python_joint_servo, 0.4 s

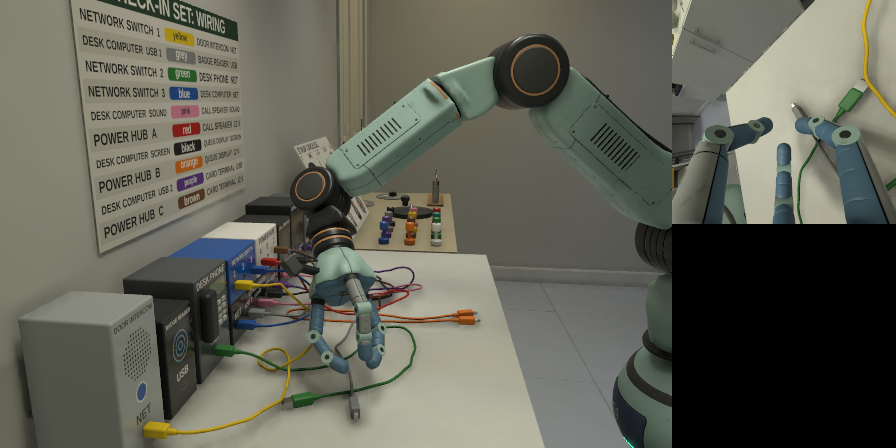R joints -12 29 86 43 73 52, 447 273 63, -32 63 -70, 36 -61 -71, 30, tips 0 -23 147, 20 12 146, -19 11 146. Torso joints 115. Base. Camera 354 903 381, 18 -96 -22, -98 -19 -1
arm.servo_j([-0.211, 0.507, 1.500, 0.754, 1.274, 0.907])
arm.gripper.move(0.030)
arm.move_thumb(0.000, -0.023, 0.147)
arm.move_index(0.020, 0.012, 0.146)
arm.move_middle(-0.019, 0.011, 0.146)
torso.move(0.115)
base.move(0.000, 0.000, 0.000)

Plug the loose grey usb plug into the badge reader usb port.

arm.servo_j([-0.160, 0.446, 1.648, 0.899, 1.155, 0.954])
arm.move_thumb(0.000, -0.023, 0.146)
